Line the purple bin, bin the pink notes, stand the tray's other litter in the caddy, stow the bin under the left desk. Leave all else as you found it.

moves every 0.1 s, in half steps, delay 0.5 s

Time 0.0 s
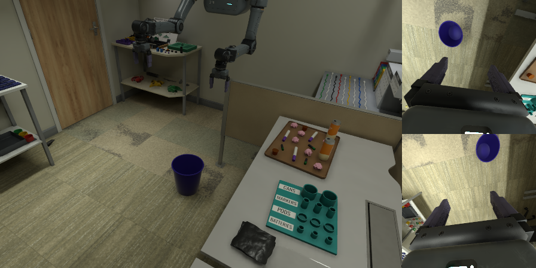C534 R413622620500600500587500451094e457576698 L534653608500600500587500451094e585601682

hold
R500498498
R500494494498496504500
R500488484498490508500
R499482474496482512500
R501472462494476516500
R503466454495470522500
R507458444495462526500
R512452436493454530500
R522448429493450532500
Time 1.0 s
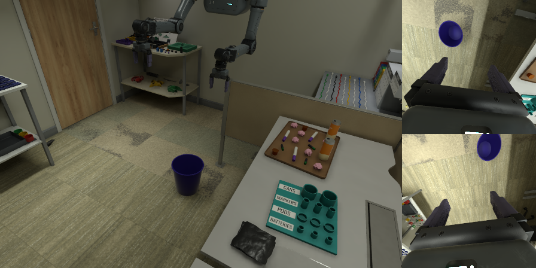C534 R413620617496600499590503456094e457575698 L534653608500600500587500451094e585601682

R532446427495444534500
R542444425497438538500e484472484
R548448429499434540500e480470486
R545454441503434542500e476470491
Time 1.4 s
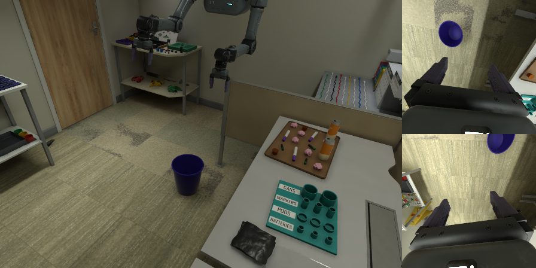C534 R414612606479597492596519480094e455572695 L534653608500600500587500451094e585601682

R535460455509434546500e470468495
R519468474515436550500e462466499
R504480488521438552500e456464503
R500490496525440549500e456462505
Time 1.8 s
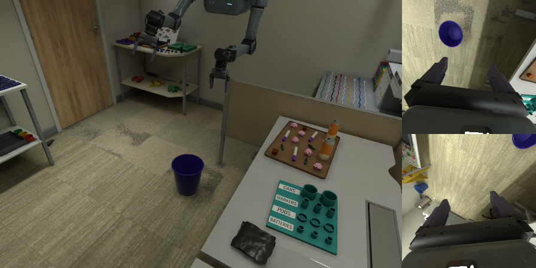C534 R422600590460588475587545521094e452566691 L534653608500600500587500451094e585601682

R516494490523440541500e460454501
R547494475515438526500e466444495
R577496468508436510500e474438489
R593500476510440498500e480438486
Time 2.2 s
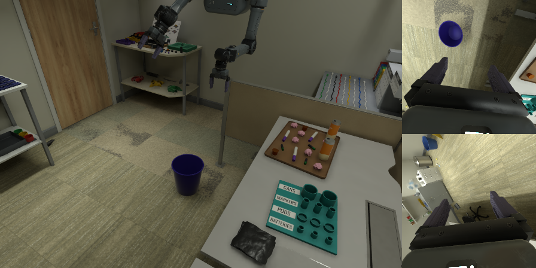C534 R428592582447574459545565561094e444558691 L534653608500600500587500451094e585601682

R592510494514446492500e486438486
R580520512520452490500e488438488
R561530535526458489500e486434492
R543532553532466489500e488434494
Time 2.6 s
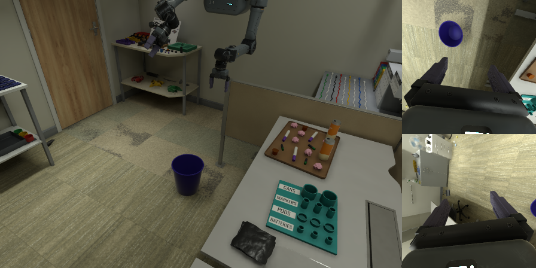C534 R435591578450566444493561579094e436547690 L534653608500600500587500451094e585601682

R524534565536474489500e492444496
R512532574536480489500e492448500
R498528580538486491500e492444502
R486522582538492493500e496448500
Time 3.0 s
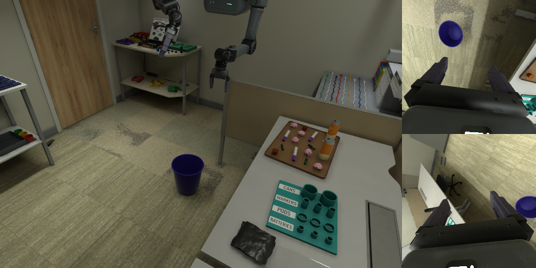C534 R453594578478576438465553577094e433533688 L534653608500600500587500451094e585601682

R478516583536496495500e494456504
R476506577532500495500e494458506
R476504571530504495500e498464504
R477500561526504495500e498470504
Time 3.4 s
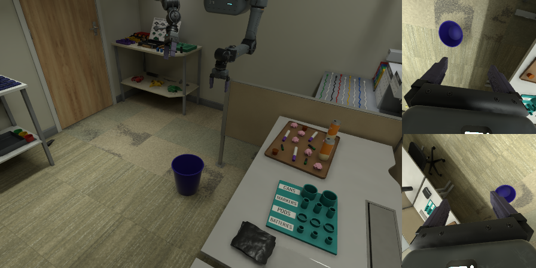C534 R457601593494590458453535581094e431521688 L534652608500600500587500451094e585601682

R479498553522504497500e498476504
R483496542518506498500e502476502
R489496532514504498500
R492496520508502500500
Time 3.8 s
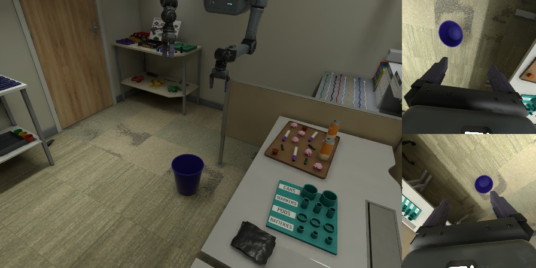C534 R452604611498598482453515587094e430512689 L534653608500600500587500451094e585601682

R496498508504502500500
hold
hold
R500500500
